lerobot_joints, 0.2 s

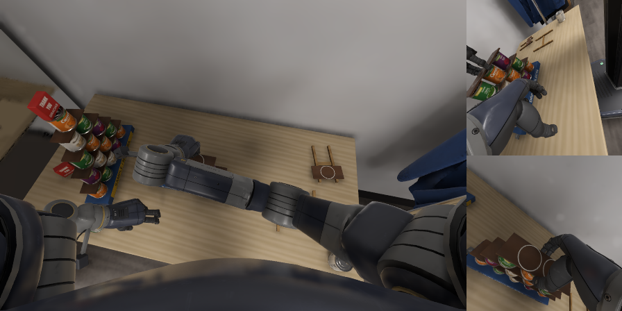R joints -39 35 -37 78 -17 -101 80, 380 153 225, 0 0 -100, 98 -21 0, 53, tips 16 12 125, 24 80 126, 6 80 125, -10 43 56, -22 42 51. L joints 107 76 -146 103 113 -33 -101, 203 291 116, 0 0 -100, -31 95 0, 68, tips 15 -5 125, 24 -88 125, 6 -88 125, -10 -40 66, -21 -39 59. Torso joints 691. Base. Head 0 63. Camera 95 3 812, 45 0 -89, 0 -100 0
{"right_j1.pos": -39.3, "right_j2.pos": 34.6, "right_j3.pos": -37.4, "right_j4.pos": 77.5, "right_j5.pos": -16.9, "right_j6.pos": -101.5, "right_j7.pos": 80.1, "right_grip.pos": 55, "right_thumb_x.pos": 15.5, "right_thumb_y.pos": 12.0, "right_thumb_z.pos": 124.7, "right_index_x.pos": 23.7, "right_index_y.pos": 79.7, "right_index_z.pos": 125.6, "right_middle_x.pos": 6.4, "right_middle_y.pos": 79.8, "right_middle_z.pos": 125.4, "right_ring_x.pos": -9.8, "right_ring_y.pos": 43.4, "right_ring_z.pos": 55.7, "right_little_x.pos": -21.7, "right_little_y.pos": 41.6, "right_little_z.pos": 51.1, "left_j1.pos": 106.7, "left_j2.pos": 76.0, "left_j3.pos": -145.8, "left_j4.pos": 102.6, "left_j5.pos": 113.1, "left_j6.pos": -33.0, "left_j7.pos": -101.0, "left_grip.pos": 71, "left_thumb_x.pos": 15.1, "left_thumb_y.pos": -4.8, "left_thumb_z.pos": 124.5, "left_index_x.pos": 23.9, "left_index_y.pos": -88.2, "left_index_z.pos": 125.4, "left_middle_x.pos": 6.1, "left_middle_y.pos": -88.3, "left_middle_z.pos": 125.4, "left_ring_x.pos": -10.0, "left_ring_y.pos": -40.2, "left_ring_z.pos": 65.7, "left_little_x.pos": -21.1, "left_little_y.pos": -38.8, "left_little_z.pos": 59.5, "t1.pos": 691.0, "forward.pos": 0.0, "left.pos": 0.0, "turn_left.pos": 0.0, "pan.pos": -0.1, "tilt.pos": 63.0}

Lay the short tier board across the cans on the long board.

{"right_j1.pos": -39.2, "right_j2.pos": 34.4, "right_j3.pos": -37.5, "right_j4.pos": 77.3, "right_j5.pos": -17.0, "right_j6.pos": -101.0, "right_j7.pos": 80.5, "right_grip.pos": 39, "right_thumb_x.pos": 16.0, "right_thumb_y.pos": 24.5, "right_thumb_z.pos": 123.2, "right_index_x.pos": 23.2, "right_index_y.pos": 73.2, "right_index_z.pos": 124.5, "right_middle_x.pos": 6.4, "right_middle_y.pos": 73.8, "right_middle_z.pos": 123.9, "right_ring_x.pos": -9.9, "right_ring_y.pos": 42.9, "right_ring_z.pos": 55.7, "right_little_x.pos": -21.4, "right_little_y.pos": 41.5, "right_little_z.pos": 51.1, "left_j1.pos": 106.7, "left_j2.pos": 76.0, "left_j3.pos": -145.8, "left_j4.pos": 102.6, "left_j5.pos": 113.1, "left_j6.pos": -33.0, "left_j7.pos": -101.0, "left_grip.pos": 71, "left_thumb_x.pos": 15.2, "left_thumb_y.pos": -4.6, "left_thumb_z.pos": 124.6, "left_index_x.pos": 23.9, "left_index_y.pos": -88.3, "left_index_z.pos": 125.4, "left_middle_x.pos": 6.1, "left_middle_y.pos": -88.3, "left_middle_z.pos": 125.4, "left_ring_x.pos": -10.0, "left_ring_y.pos": -40.3, "left_ring_z.pos": 65.8, "left_little_x.pos": -20.8, "left_little_y.pos": -38.8, "left_little_z.pos": 60.1, "t1.pos": 691.0, "forward.pos": 0.0, "left.pos": 0.0, "turn_left.pos": 0.0, "pan.pos": -0.1, "tilt.pos": 63.0}
